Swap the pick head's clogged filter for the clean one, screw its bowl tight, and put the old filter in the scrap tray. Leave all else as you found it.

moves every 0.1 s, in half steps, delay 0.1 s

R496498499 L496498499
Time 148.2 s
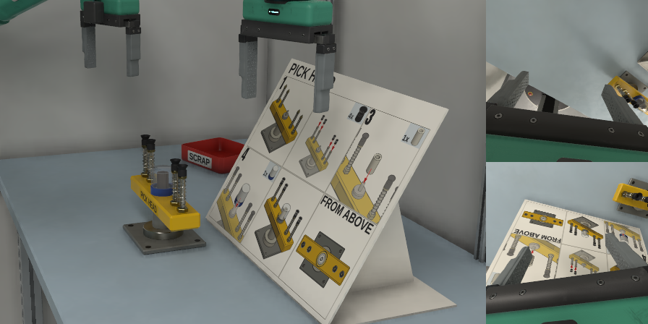C516 R513553504500600499426500567110e476455430 L439560608500600500574500433110e356541628

Re500522494
Re498544484 L498498499
Re493554478
R496496499e497552486
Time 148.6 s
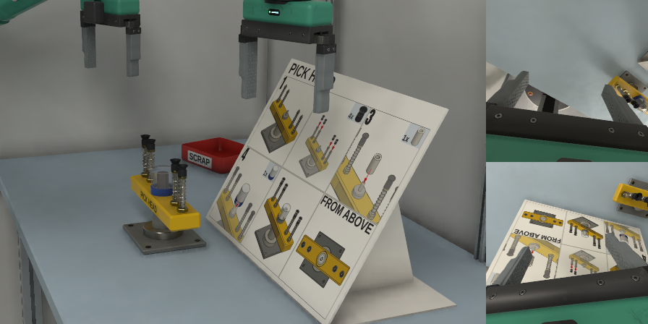C516 R513553504500600499426500567110e475461427 L439560608499600500574501433110e356541628

Re495544485
Re497538490
hold
Re500530496
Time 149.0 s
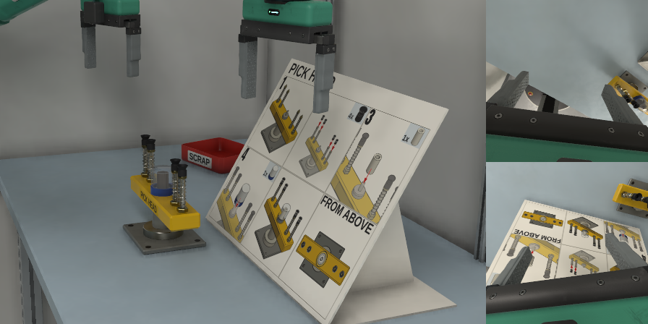C516 R513553504500600499426500567110e475466425 L439560608499600500574500433110e356541628

hold
hold
R496498499e503520499
Re501522498
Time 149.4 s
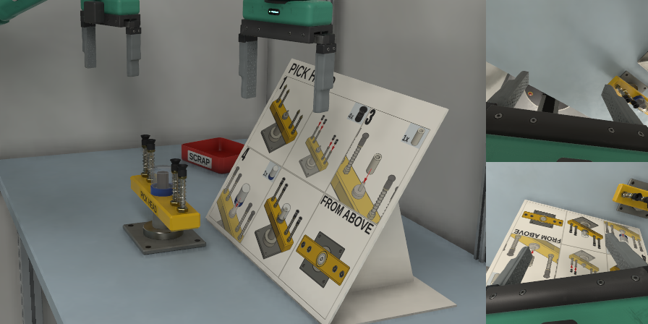C516 R512553504500600499426500568110e474470424 L439561608499600500574501433110e356541628

hold
hold
hold
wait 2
B501499498
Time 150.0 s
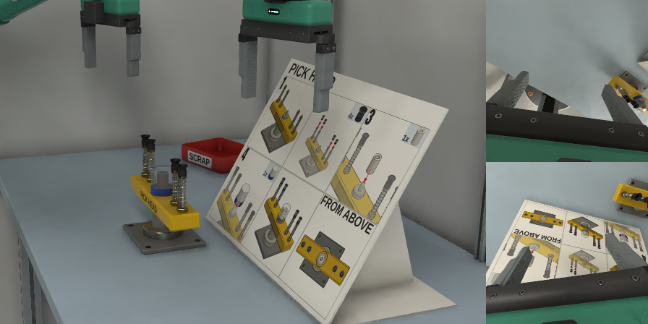C516 R512553504500600499426500568110e474471424 L439560608499600500574500433110e356541628

B503493489
B505484475
B508474461
B511466449
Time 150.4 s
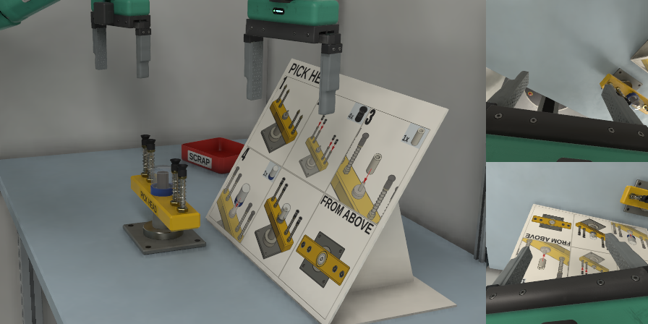C516 R516552490500600499431501572110e473471413 L450560599500600500570500428110e370541624

B513460439
B514455431
B515452427
B515452426
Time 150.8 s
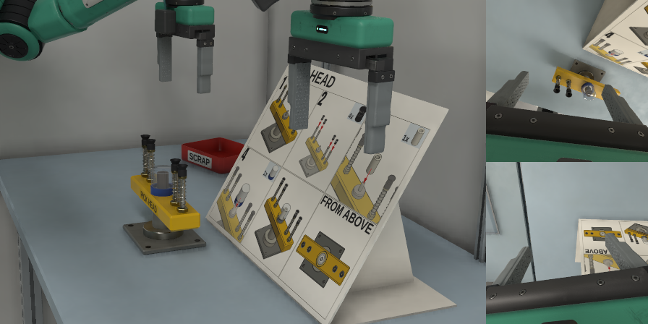C516 R526553447499600499446500584110e467471380 L482561566499600500554501416110e407541607

B514453428
R495496502 B513457434
B512462442
B510469452
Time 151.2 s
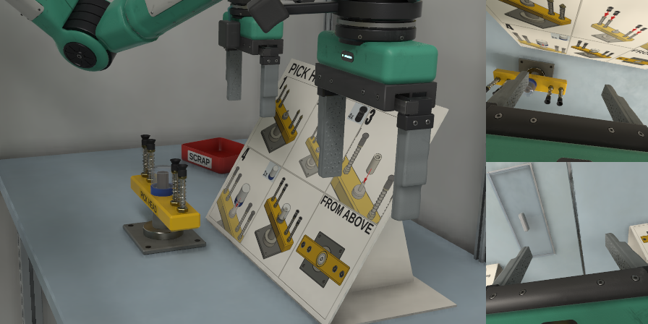C516 R525553399499600500466500594110e455471349 L508560525499600501535501406110e440541584

B508477465
B505488481
hold
hold
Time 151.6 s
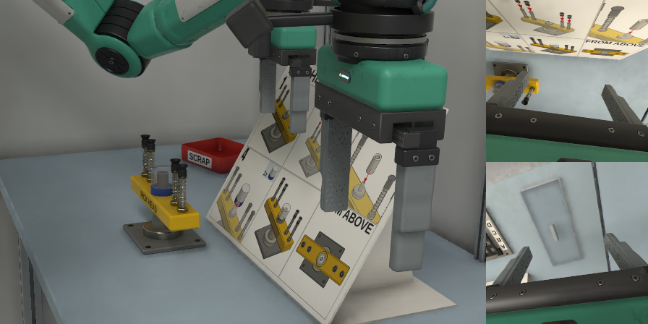C516 R523553388499600500470500596110e449471339 L513560515499600501530501405110e451541575

hold
hold
hold
hold
